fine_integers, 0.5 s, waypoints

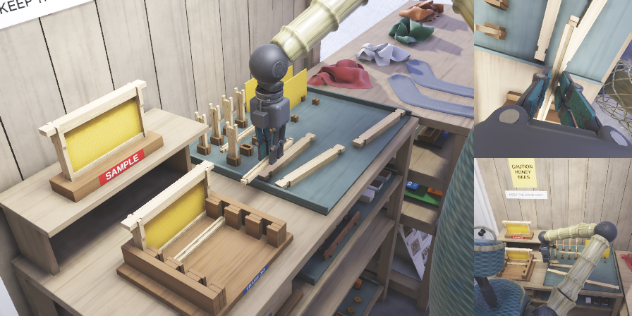R 631 -106 986, 0 -1 -100, -100 -1 0, 18. Base. Camera 83 707 1614, 53 -65 -55, -80 -60 -5
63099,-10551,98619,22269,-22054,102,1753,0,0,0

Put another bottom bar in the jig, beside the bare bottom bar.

60081,8942,100123,22301,-22092,14,0,-8,2,-3
